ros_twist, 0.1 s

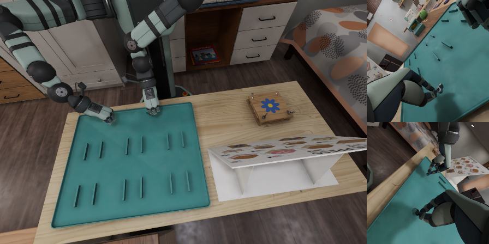R 469 -252 43, 1 0 -100, 38 92 1, 0, tips 12 33 104, 16 43 105, 6 37 56, -8 34 51. L 474 -77 45, -1 0 -100, -100 -2 1, 0, tips 12 -32 104, 14 -43 105, 6 -37 57, -8 -34 51. Base. Camera 900 -23 619, -51 9 -85, 24 97 -4

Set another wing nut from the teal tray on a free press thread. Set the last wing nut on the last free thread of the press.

right_twist: {linear: {x: 0.003, y: -0.007, z: 0.086}, angular: {x: 0.00, y: 0.00, z: 0.00}}
right_gripper: {position: 0.000}
right_thumb: {thumb_x: 0.011, thumb_y: -0.002, thumb_z: -0.008}
right_index: {index_x: 0.000, index_y: 0.000, index_z: 0.000}
right_middle: {middle_x: 0.000, middle_y: 0.000, middle_z: 0.000}
right_ring: {ring_x: 0.000, ring_y: 0.000, ring_z: -0.019}
left_twist: {linear: {x: -0.009, y: -0.004, z: 0.085}, angular: {x: 0.00, y: 0.00, z: 0.00}}
left_gripper: {position: 0.000}
left_thumb: {thumb_x: 0.000, thumb_y: 0.000, thumb_z: 0.000}
left_index: {index_x: 0.000, index_y: 0.000, index_z: 0.000}
left_middle: {middle_x: 0.000, middle_y: 0.000, middle_z: 0.000}
left_ring: {ring_x: 0.000, ring_y: 0.000, ring_z: 0.000}
cmd_vel: {linear: {x: 0.000, y: 0.000}, angular: {z: 0.00}}
